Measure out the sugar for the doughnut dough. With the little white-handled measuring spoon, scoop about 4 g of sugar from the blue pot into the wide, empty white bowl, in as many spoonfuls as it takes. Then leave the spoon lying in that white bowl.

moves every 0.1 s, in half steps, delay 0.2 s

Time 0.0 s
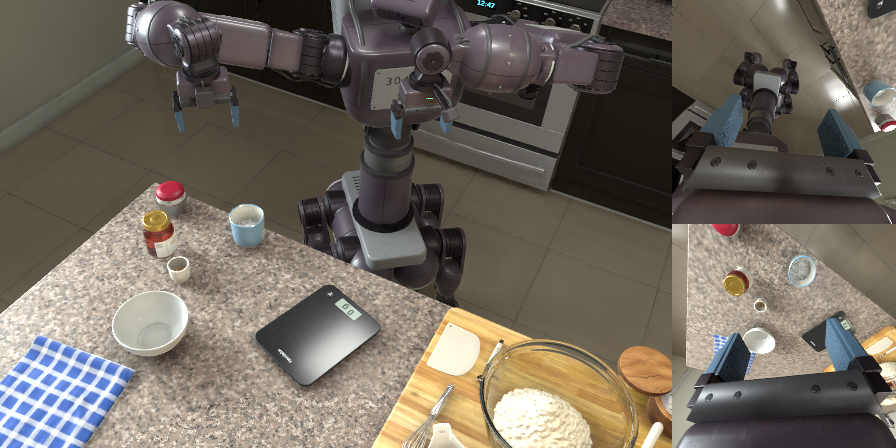C544 R442698525500600501598500521094e401681594 L549705531500600500402500481094e635672543

hold
L501504494498494500500
L507508485498486502500
L515518467495472507500
L523530446491458509500
L530542429489442511500
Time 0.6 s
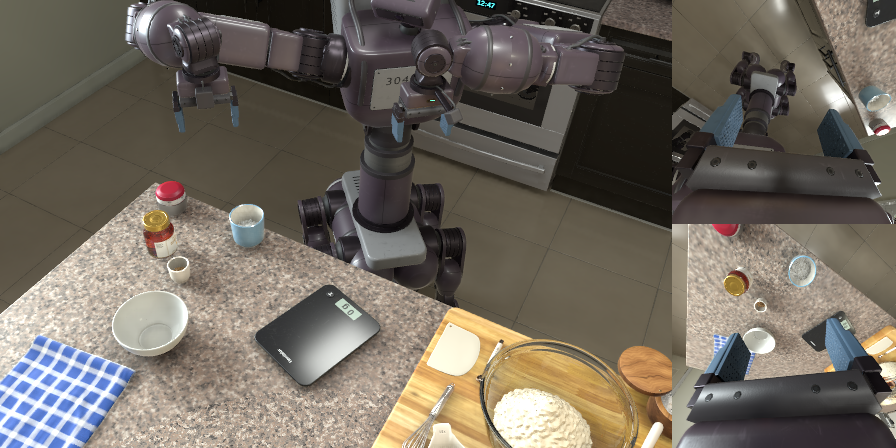C544 R442698525500600501598500521094e401681594 L550706529499600499403498475094e635673543

L533546417487432515460
L536550410488426519460
L538550406488424521460
L538552406490424523470
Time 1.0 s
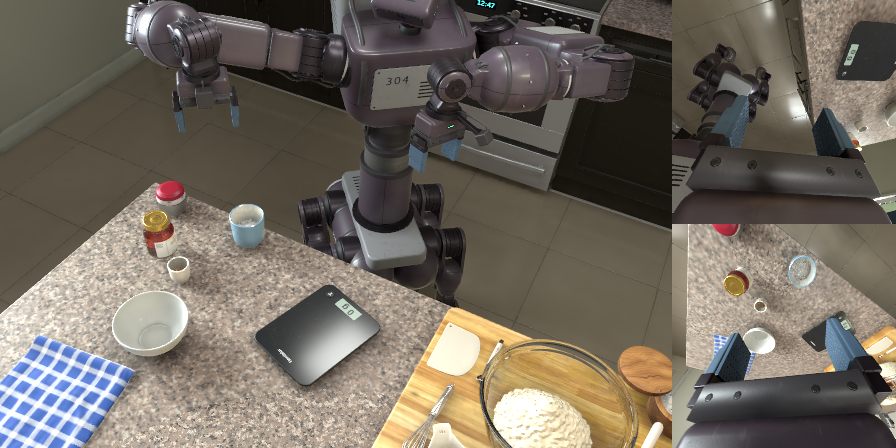C544 R442698525500600501598500521094e401681594 L556714514492599489423487438072e642677544

L538550406492426525500
L538550408492426527500e522536502
L538550408493426531500e520536502
L538550408495428533500
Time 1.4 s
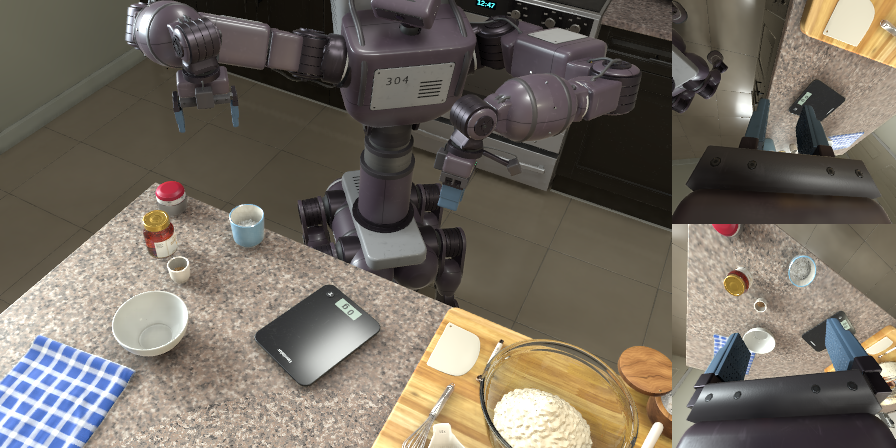C544 R442698525500600501598500521094e401681594 L564725495485596477469473409035e648685545

L538550408495430535500
L536550406497430538500
L536550406498430540500
L538550408500432542500
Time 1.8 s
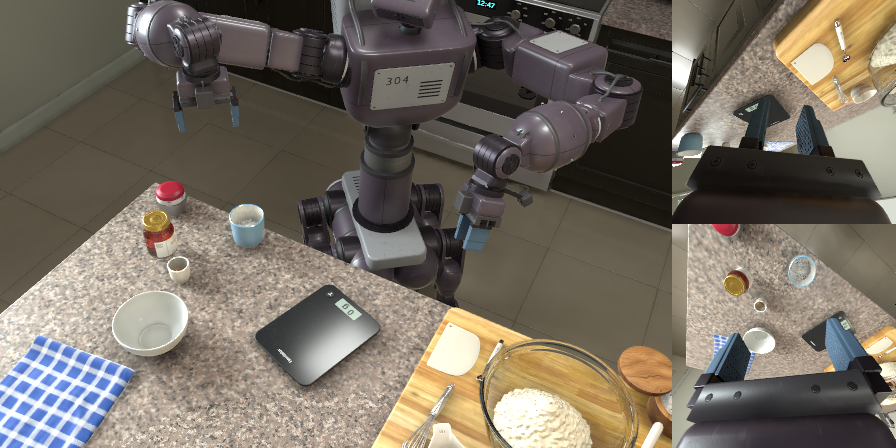C544 R442698525500600501598500521094e401681594 L571735476478591464524470408035e652693545

L536550408502434544500
L535552415502442542500
L531554423501450536500
L525556438500464526500
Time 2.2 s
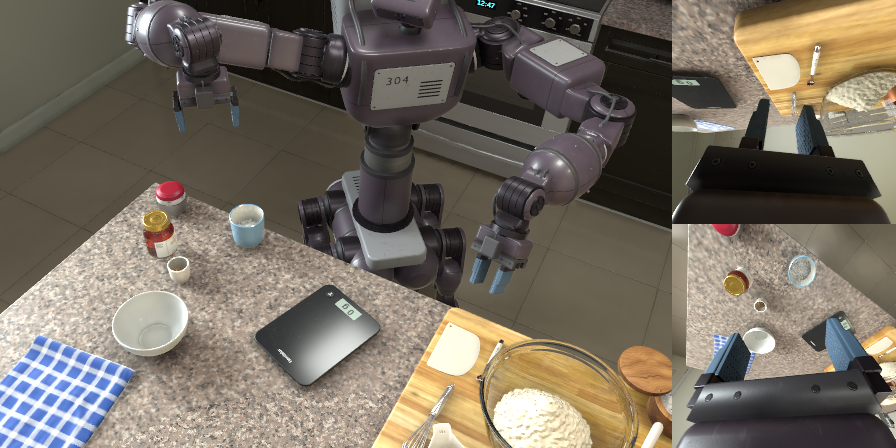C544 R442698525500600500598500521094e401681594 L579745457471584453571486431035e651705544

L518560452499478516500
L513560465499490508500
L510556475
L507542483
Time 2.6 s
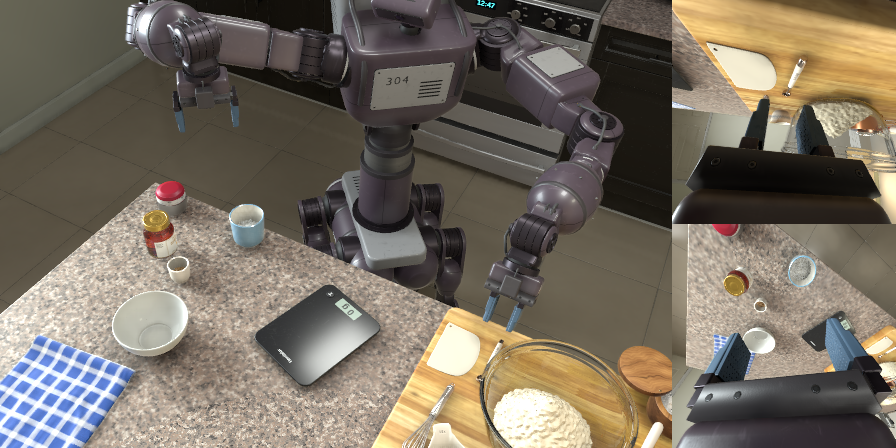C544 R442698525500600500598500521094e401681594 L584758445469579447586499449035e647715542

L503530490
L501514494
hold
hold
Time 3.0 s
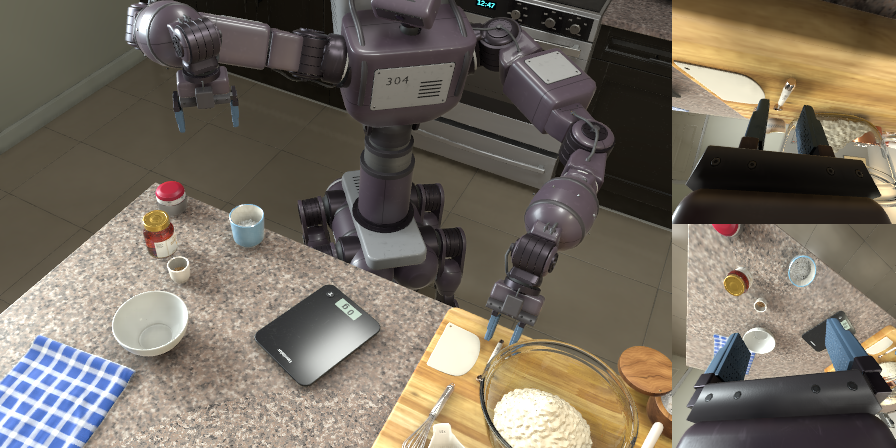C544 R442698525500600500598500521094e401681594 L585766442469579447586500449035e644721541

hold
L502502500
L502506500500502500484
L500510500
L500510500500504500500
L500510500
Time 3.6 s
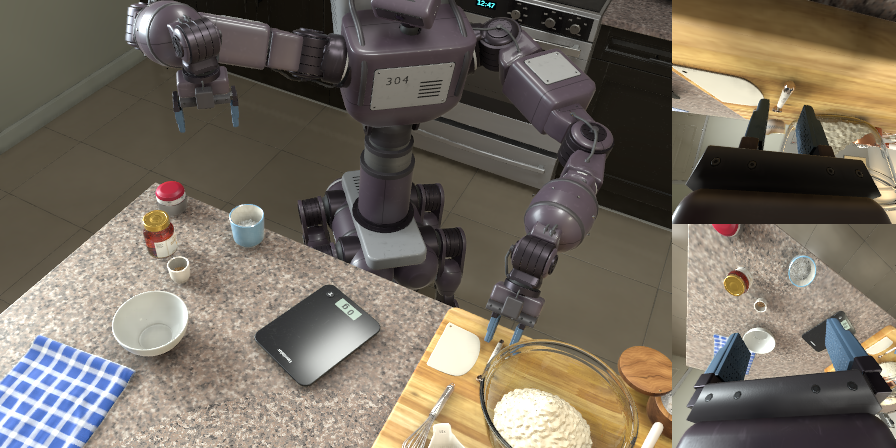C544 R442698525500600501598500521094e401681594 L585766442469579447586500449035e644722541

L502510500500504500500
L500510500
L500510500
L498510500
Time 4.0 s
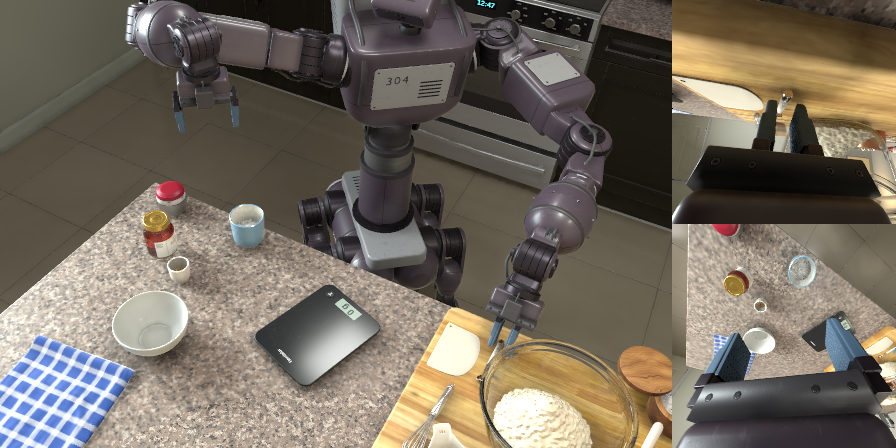C544 R442698525500600501598500521094e401681594 L586769442467579448585500447019e643723541

L500510500
L500510500
L500512500
L500500500
